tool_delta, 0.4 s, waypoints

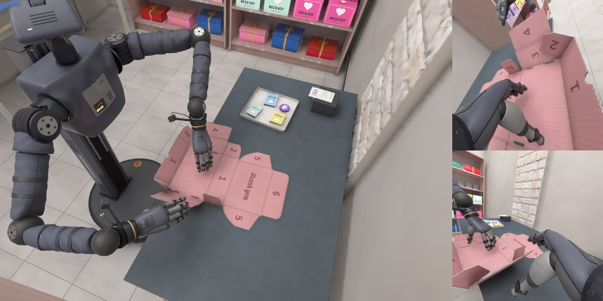R -183 841 397, 28 74 61, 88 -46 15, 96, tips 15 -13 123, 21 105 125, 4 108 125, -12 109 121, -28 103 103. L -107 946 673, -2 100 -1, -19 1 98, 96, tips 15 12 123, 21 -106 124, 4 -105 126, -13 -107 122, -28 -104 102. Base. Camera 987, 1 80 60, 100 -1 0

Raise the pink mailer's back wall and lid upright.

R460528514506524519500t500500500i500501499m500499500r500499500l500502499 L510490500500502452500t500501500i500500500m500499500 B500500500
